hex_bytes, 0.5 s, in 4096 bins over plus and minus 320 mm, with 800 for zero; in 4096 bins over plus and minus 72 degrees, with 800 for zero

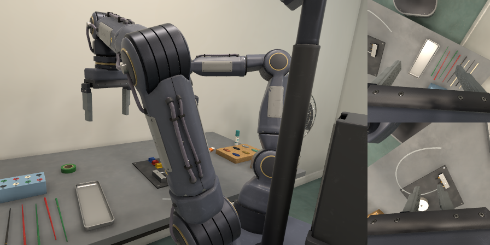R 5 245 902, 0 100 0, -99 0 -15, 33. L -199 155 664, 0 100 0, -60 0 -80, 110. Base. Camera 1309, 2 25 97, 100 -6 0

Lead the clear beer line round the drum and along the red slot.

91B887AE88047F8CD7B327FF802801800800800000800800800
